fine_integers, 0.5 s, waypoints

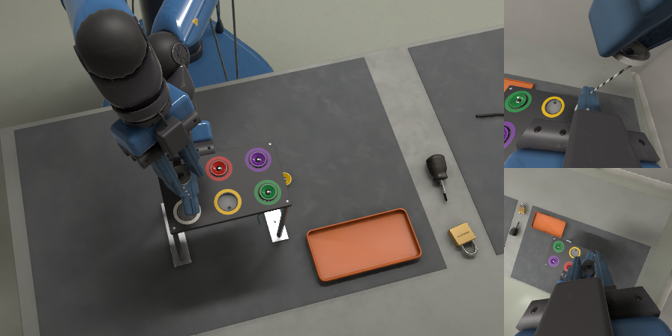R 709 -154 352, 38 19 -90, 43 -90 0, 27. L 710 -150 235, 86 -11 -50, -8 -99 7, 0. Camera 1042 -199 1128, -37 16 -91, 33 94 3
70854,-15355,35205,-28977,-6608,-6469,2659,71031,-15046,23517,26339,-517,15156,0

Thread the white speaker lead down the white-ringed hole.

71077,-15532,34640,-28981,-6617,-6479,23,71390,-14747,23032,27036,85,15986,0
